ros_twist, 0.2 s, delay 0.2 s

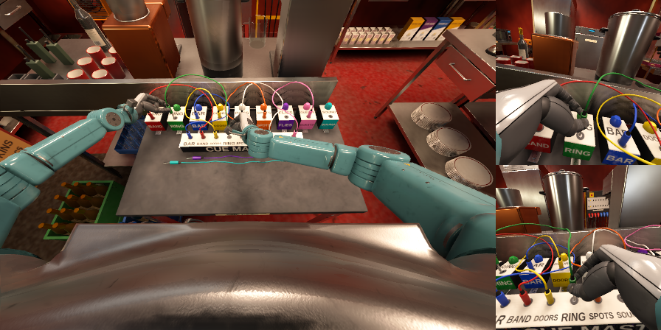R 524 70 111, 29 66 -69, 94 -32 9, 2, tips 15 34 124, 16 59 126, 7 44 65. L 612 328 131, 37 -68 -63, -90 -43 -6, 2, tips 15 -35 123, 16 -60 125, 7 -44 66. Base. Head 0 62. Camera 93 0 611, 47 0 -88, 0 -100 0

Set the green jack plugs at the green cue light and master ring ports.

right_twist: {linear: {x: 0.001, y: 0.001, z: -0.043}, angular: {x: 0.00, y: 0.00, z: 0.00}}
right_gripper: {position: 0.000}
right_thumb: {thumb_x: 0.000, thumb_y: 0.000, thumb_z: 0.000}
right_index: {index_x: 0.000, index_y: 0.000, index_z: 0.000}
right_middle: {middle_x: 0.000, middle_y: 0.000, middle_z: 0.000}
left_twist: {linear: {x: 0.001, y: -0.001, z: -0.042}, angular: {x: -0.02, y: -0.01, z: 0.02}}
left_gripper: {position: 0.000}
left_thumb: {thumb_x: 0.000, thumb_y: 0.000, thumb_z: 0.000}
left_index: {index_x: 0.000, index_y: 0.000, index_z: 0.000}
left_middle: {middle_x: 0.000, middle_y: 0.000, middle_z: 0.000}
cmd_vel: {linear: {x: 0.000, y: 0.000}, angular: {z: 0.00}}
head: {pan: 0.00, tilt: 0.00}
